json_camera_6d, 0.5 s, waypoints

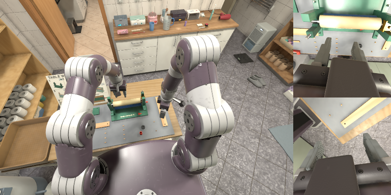R 107 73 769, 0 56 83, 29 -79 54, 94. L -173 -17 828, 0 55 83, 100 -3 2, 49. Base. Camera 1808, -1 -55 -83
{"right": {"position": [0.107, 0.073, 0.769], "rotation": [-0.958, -0.236, 0.161, 0.286, -0.794, 0.537], "gripper": 0.094}, "left": {"position": [-0.173, -0.017, 0.828], "rotation": [-0.039, -0.832, 0.553, 0.999, -0.030, 0.025], "gripper": 0.049}, "base": [0.000, 0.000, 0.000]}

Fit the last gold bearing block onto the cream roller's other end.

{"right": {"position": [0.094, 0.074, 0.765], "rotation": [-0.958, -0.229, 0.171, 0.285, -0.798, 0.531], "gripper": 0.094}, "left": {"position": [-0.187, -0.014, 0.827], "rotation": [-0.040, -0.833, 0.552, 0.999, -0.039, 0.014], "gripper": 0.049}, "base": [-0.002, 0.092, 0.004]}
